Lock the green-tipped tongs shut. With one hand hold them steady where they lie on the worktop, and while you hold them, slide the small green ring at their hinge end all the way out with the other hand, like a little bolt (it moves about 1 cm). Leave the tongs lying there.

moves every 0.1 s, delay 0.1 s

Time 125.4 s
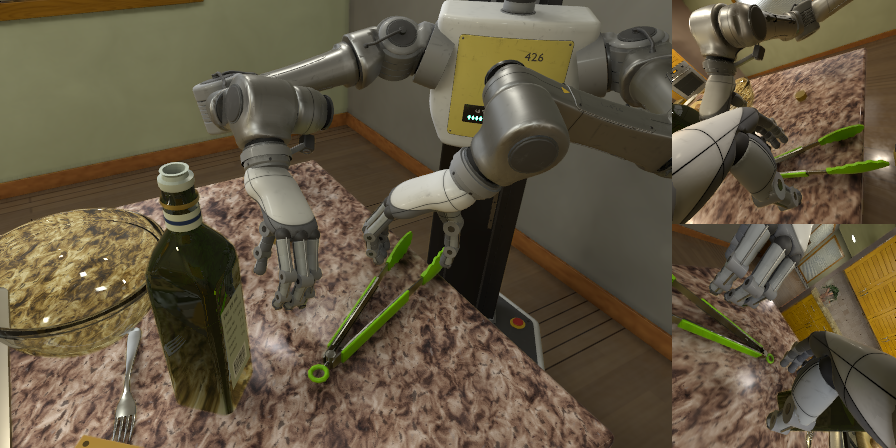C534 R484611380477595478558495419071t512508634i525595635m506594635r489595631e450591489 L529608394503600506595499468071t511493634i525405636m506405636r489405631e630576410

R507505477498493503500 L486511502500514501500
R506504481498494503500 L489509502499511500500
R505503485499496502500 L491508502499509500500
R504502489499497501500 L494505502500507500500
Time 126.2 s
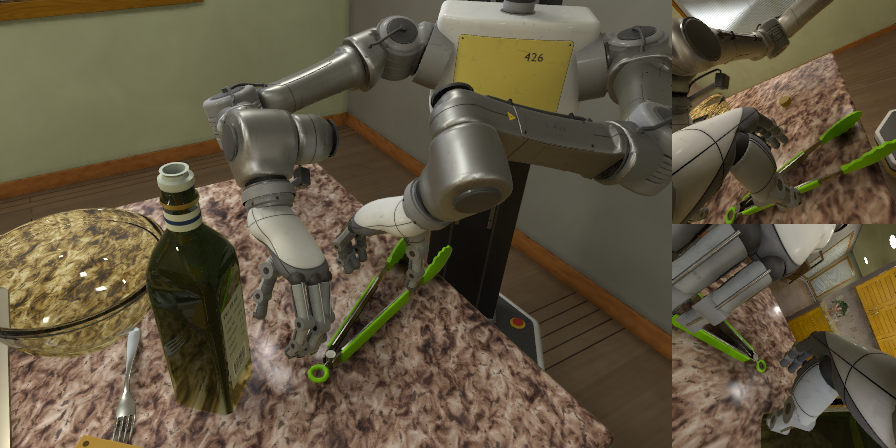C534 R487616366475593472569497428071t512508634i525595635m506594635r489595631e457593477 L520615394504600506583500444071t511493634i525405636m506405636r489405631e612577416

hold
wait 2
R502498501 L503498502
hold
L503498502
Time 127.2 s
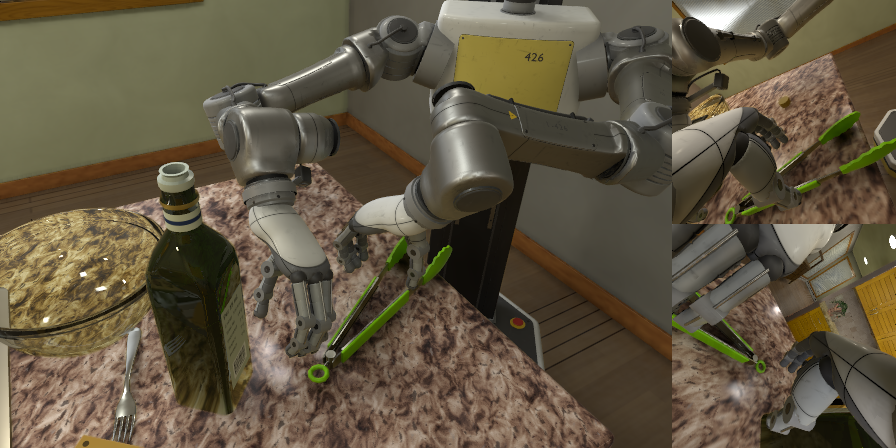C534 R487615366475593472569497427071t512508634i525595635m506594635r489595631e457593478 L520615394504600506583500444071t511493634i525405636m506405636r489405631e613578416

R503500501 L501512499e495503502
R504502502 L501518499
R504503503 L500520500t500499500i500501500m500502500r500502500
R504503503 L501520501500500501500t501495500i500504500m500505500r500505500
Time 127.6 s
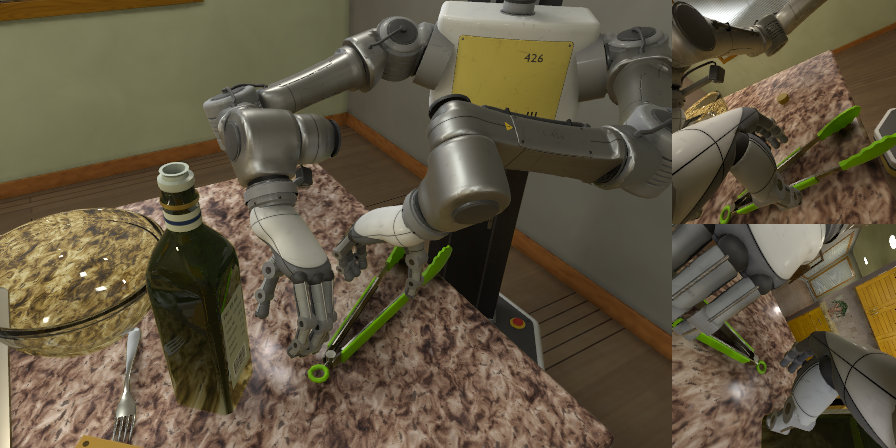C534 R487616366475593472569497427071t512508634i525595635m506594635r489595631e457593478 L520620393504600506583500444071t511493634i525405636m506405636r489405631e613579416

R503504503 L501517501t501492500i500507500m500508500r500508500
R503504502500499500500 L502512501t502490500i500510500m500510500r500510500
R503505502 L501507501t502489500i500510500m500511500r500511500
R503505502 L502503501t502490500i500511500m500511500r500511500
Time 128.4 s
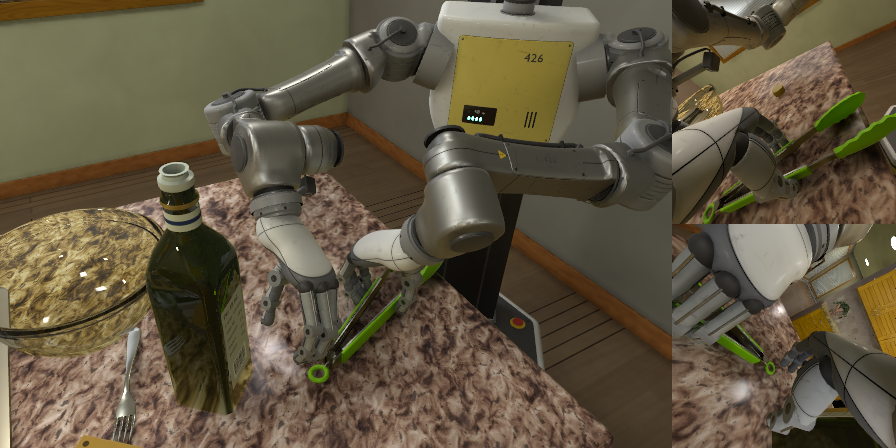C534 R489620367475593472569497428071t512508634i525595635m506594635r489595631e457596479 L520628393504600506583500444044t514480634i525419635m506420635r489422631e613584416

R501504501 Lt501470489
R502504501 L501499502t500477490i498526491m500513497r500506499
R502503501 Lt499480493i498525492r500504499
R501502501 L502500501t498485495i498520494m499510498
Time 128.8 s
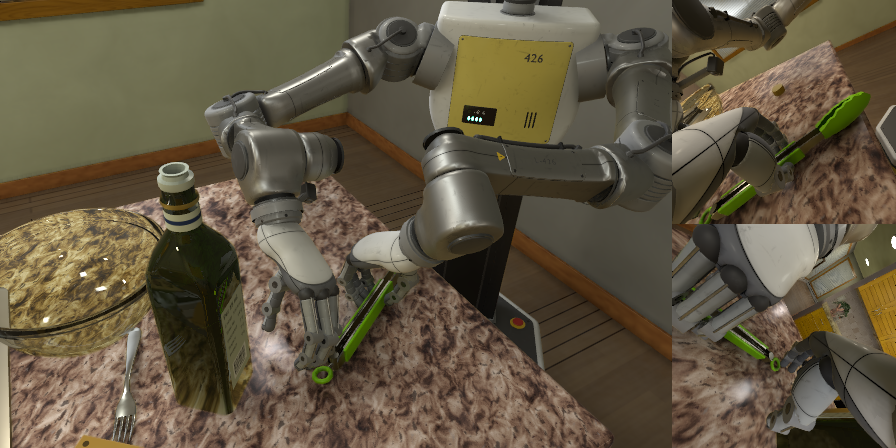C534 R489623367475593472569496428071t512508634i525595635m506594635r489595631e457597479 L520629393504600506583500444016t517460630i525428634m507428633r489428631e612584416

Lt498483494i498516496m499507499r500502500
R501500501 L502500501t498480492i498513496m500505499
Lt499475490i498515495m500506498r500502500
Lt499472487i498518493m500508497r500503500
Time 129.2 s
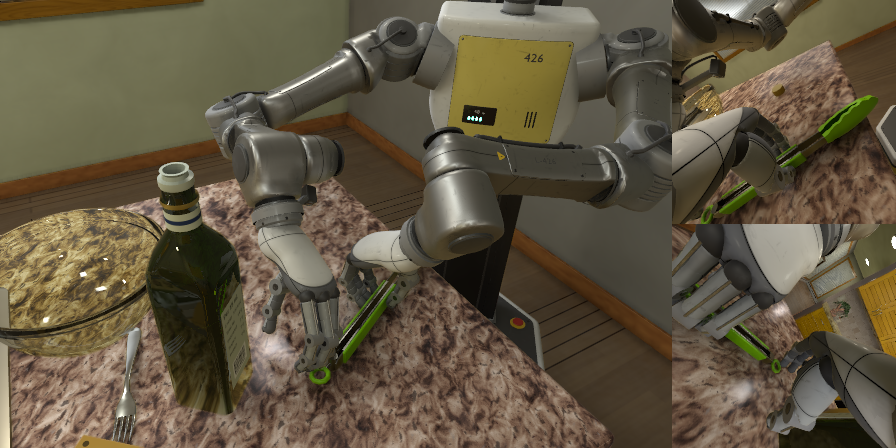C534 R489624367475593472569496428071t512508634i525595635m506594635r489595631e457598479 L520628393504600506583501444016t516464632i525431634m506432634r489431630e612584416

Lt500468485i497520492m499509496r500504499
R501499501 Lt499469485
R500502501 Lt500466484i497524491m499513496r500504499
R499506500 Lt500466484m500513496
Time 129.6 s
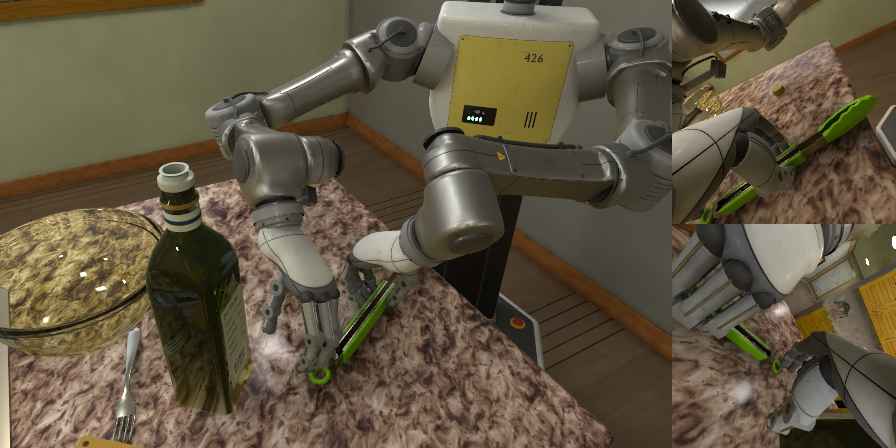C534 R489624367475593472569496428071t512508634i525595635m506594635r489595631e457598479 L520628393504600506582501443015t516464632i524431634m506432634r489432630e613585416

R500509500 Lt499466484
R501509500 Lt499465484i497523491r500504499
R501507500 Lt499465484
R501505500 Lt499465484
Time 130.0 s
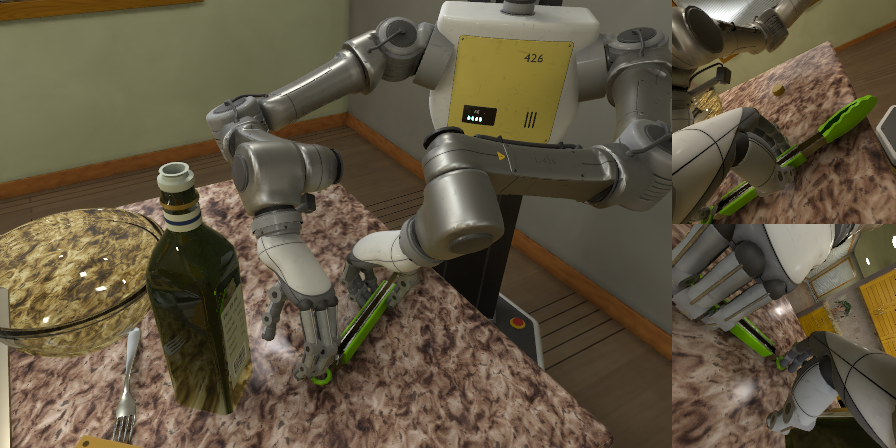C534 R488627367475593472569496428071t512508634i525595635m506594635r489595631e457600480 L520628393504600506583501444015t516464632i525432635m507433634r489433630e612584416

R500504500 Lt498465483
R499503498 Lt498465483r500504499
R498503496 Lt498465484i497522491
R497503495i501499501 Lt498465484m499512495
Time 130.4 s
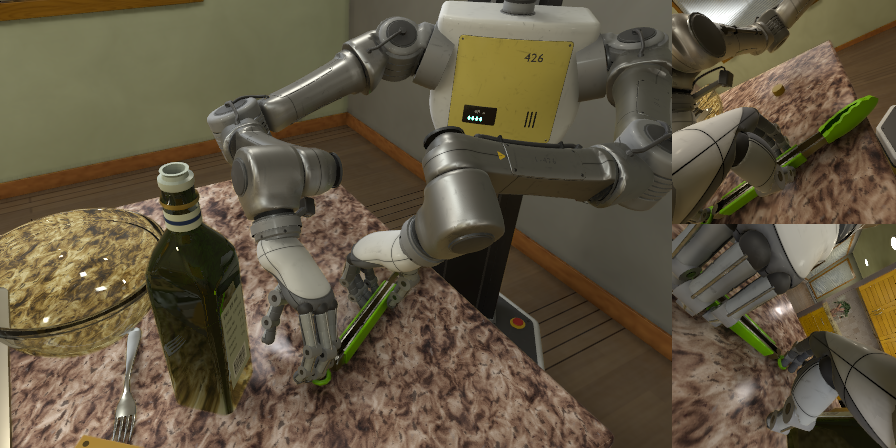C534 R488628366476593471569496428071t512508634i524595635m506594635r489595631e458600480 L520628393504600506583501444015t516464632i525433635m507433634r489433631e612584416

R497502494 Lt497465483r500505499
R496502494 Lt497465484
R497503495 Lt497465484r500505498
R497503496 Lt496465484r500506498
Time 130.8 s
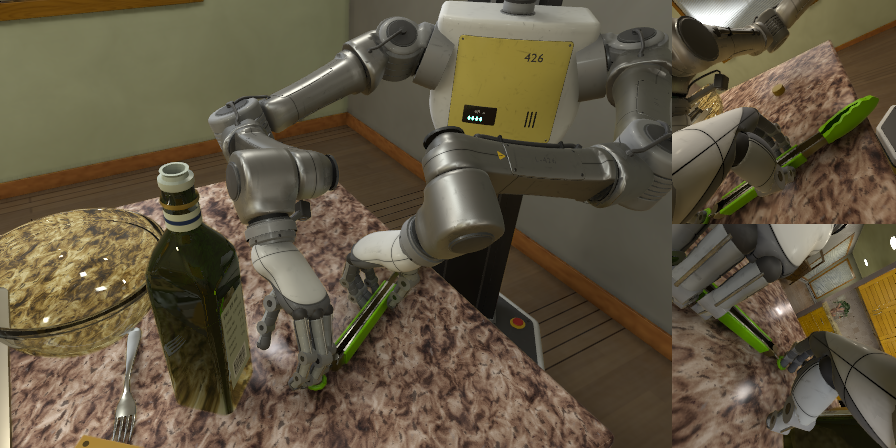C534 R487628364476593471570495428070t511507634i526594636m506594635r489595631e459600478 L520628393504600506583500444015t516465632i527433635m506433634r489433631e612584416

Lt496465484i496521492
Ri498502500 Lt496465484r500505498
Ri497502500 Lt496465483m500512494
Lt496465483
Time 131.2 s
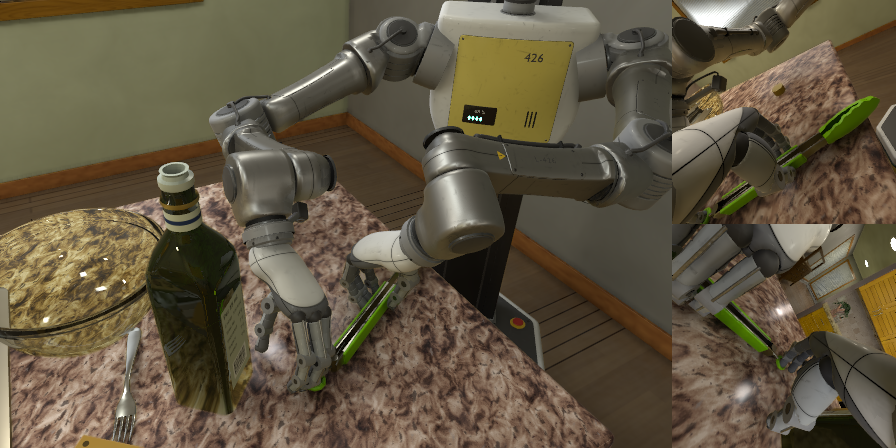C534 R487628363477593471570495429070t511507634i527593636m506594635r489595631e459600477 L520628393504600506583500444015t516465633i526433635m506433634r489434631e612584416

Ri496503500 Lt495465483
R498501499i496503500 Lt495465484
R498499499i496503500 Lt495464484i496520492
R498494499i495503500 Lt495464484
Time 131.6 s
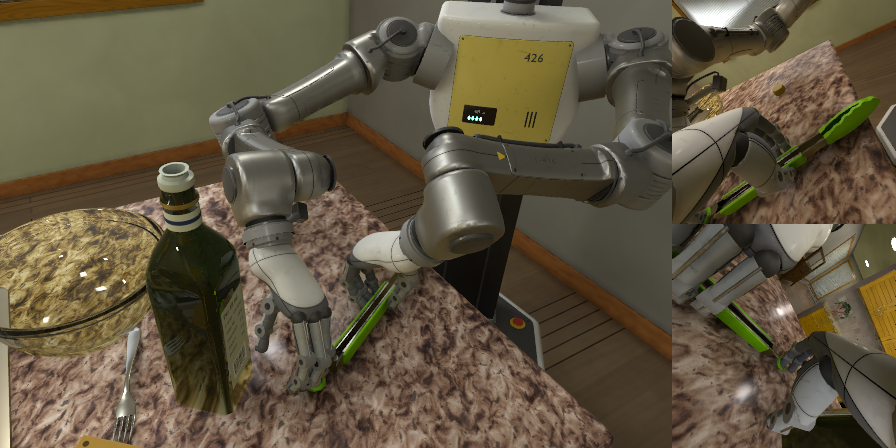C534 R487628363477593471570496429070t511507634i526594635m506594635r489595631e459600477 L520628393504600506583500444015t516465633i526434635m507434634r489434631e612584416

R499489500 Lt497473489i498515494m500509496r500504499
R499484500 Lt498490497i500505498m500503499r500501500
R499480500 Lt500500499i501500500m500499500r500499500
R500477500i495502499 Lt500500499i501499500
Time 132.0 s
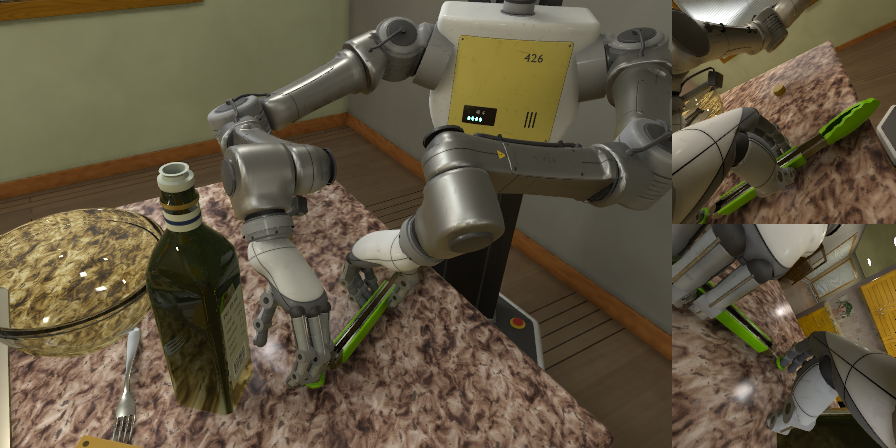C534 R486625364476593472570497429071t511507634i526595636m506594635r489595631e459598477 L519628393503600506583501444017t516467633i525433634m507434634r489434631e612584416

R501476501 Lt500499500i501499500m500499500r500498500
R502478503i496502499 Lt500500501i500499500m500499500
R502478505 Lt500501500i500497500m500497500r500497500
R503479507i502499501 Lt499505500i499493500m500492501r500492500
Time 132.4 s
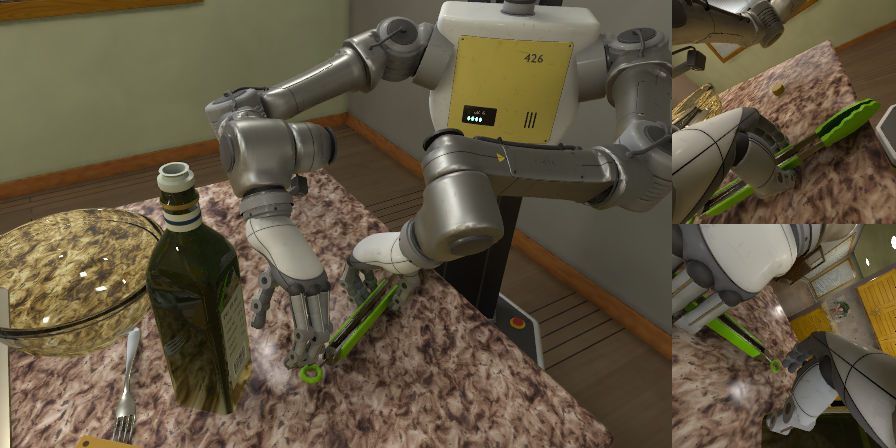C534 R486617364475593472570497428072t511507634i521597635m506594635r489595631e458594476 L520629393504600506583500444022t515470633i526431635m507431634r489431631e612585416

R503480508i503498501 L502497502t498510500i499488500m500487501r500489500
R504483508i503498501 L502494502t498512501i499488501m500487501r500488501
R503486507i502499500 L502489501t498511501i499489501m500489501r500489501
R503490506 L502481502t499507500r500492500
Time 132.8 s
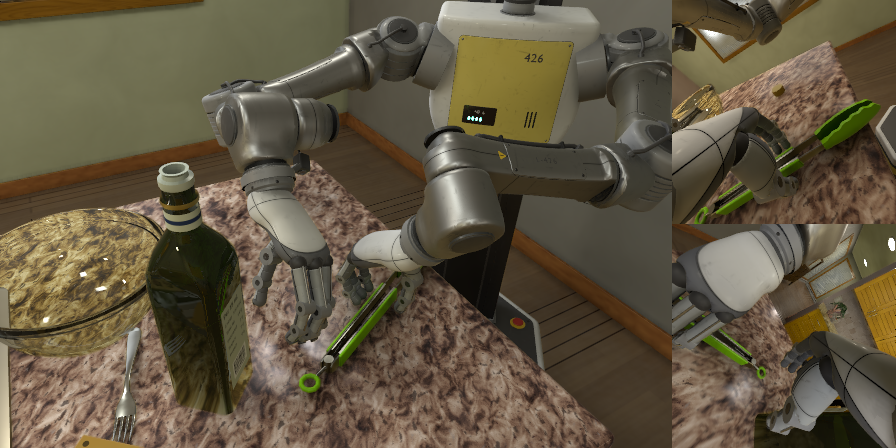C534 R487610367475593472569496428071t511507634i524595636m506594635r489595631e457591477 L520628393504600506583500444047t513481634i525417635m507417635r489418631e613584416

R502493505 L503473503r500495500
L505467506
L508465508t500501500e506482497
L511466511e512482495
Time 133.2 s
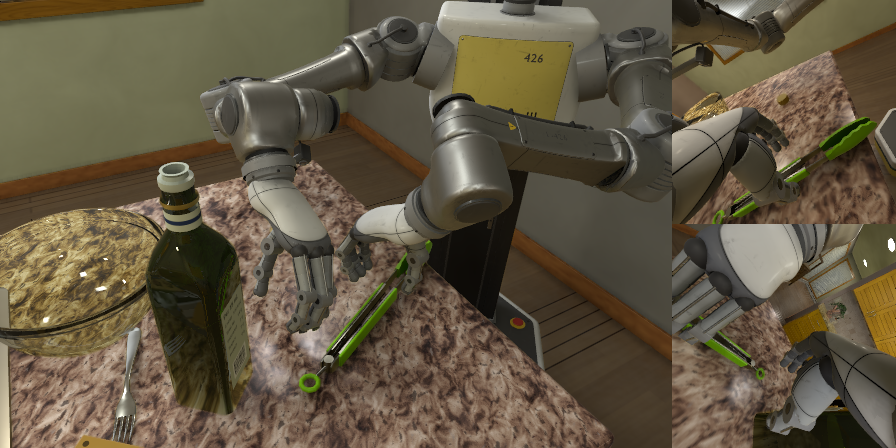C534 R487608368475593472569496428071t511507634i525595636m506594635r489595631e456590478 L521617395504600506583500444056t513485634i525413636m507413636r489412632e614580415

Re501498498 L513470513
L513478513
L510485511
L506494507
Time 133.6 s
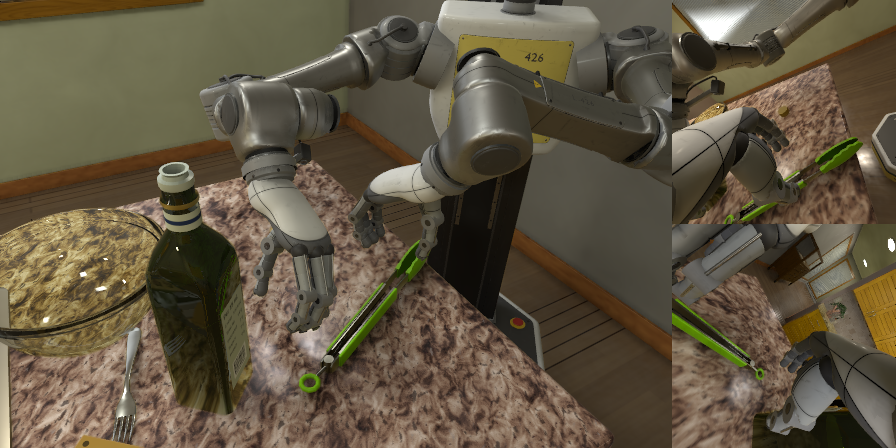C534 R487608368475593472569496428071t511507634i525595636m506594635r489595631e456588478 L525606399504600506583500444057t513486634i525413636m507412636r489412632e620573413

L503497503500500500500
hold
hold
hold
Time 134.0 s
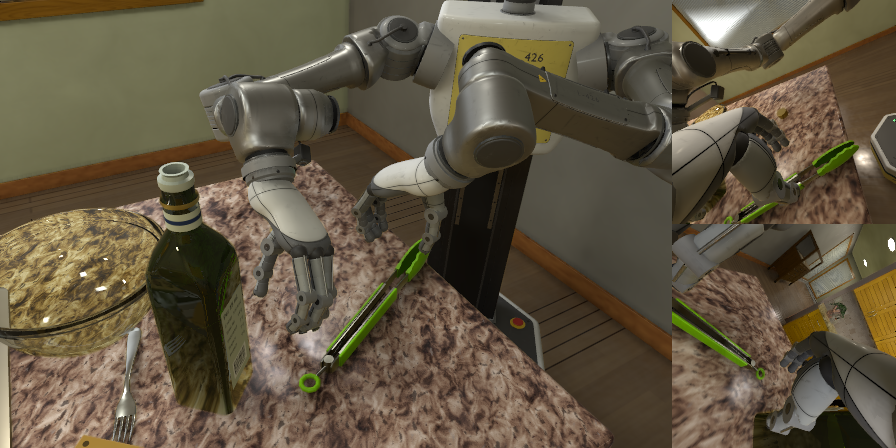C534 R487608368475593472569496428071t511507634i525595636m506594635r489595631e456589478 L526605400504600506583500444057t513486634i525413636m507412636r489412632e622573412

hold
hold
hold
hold
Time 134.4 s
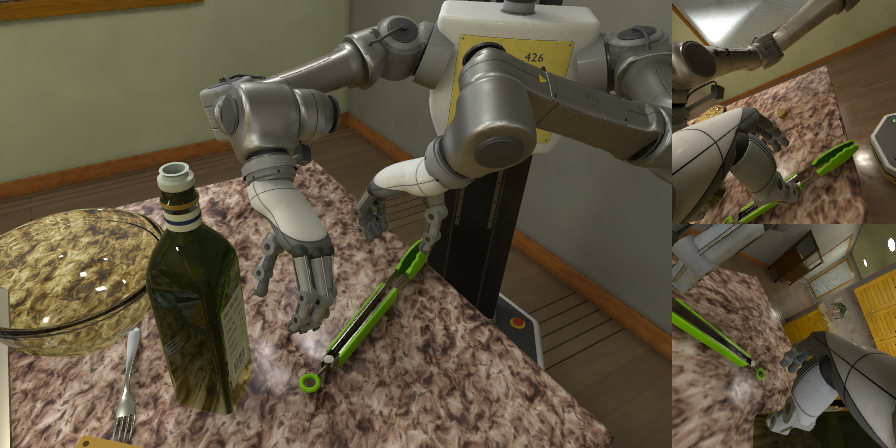C534 R487608368475593472569496428071t511507634i525595636m506594635r489595631e456589478 L526605400504600506583500444057t513486634i525413636m507412636r489412632e622573412

hold
hold
hold
hold
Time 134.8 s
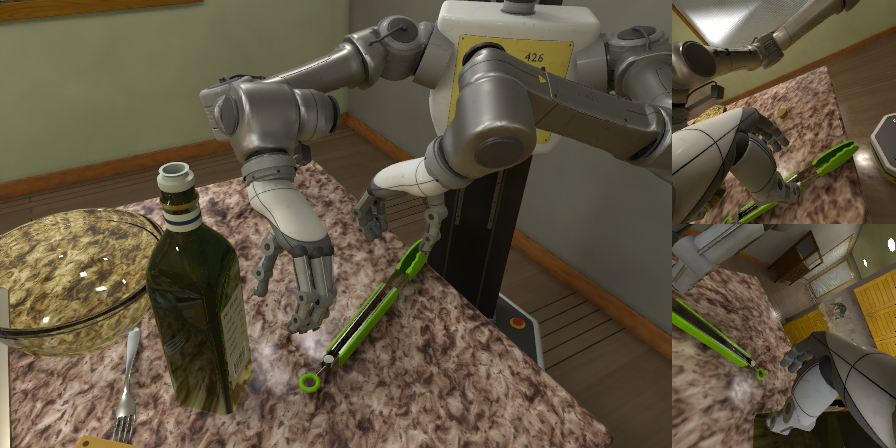C534 R487608368475593472569496428071t511507634i525595636m506594635r489595631e456589478 L526605400504600506583500444057t513486634i525413636m507412636r489412632e622573412

done
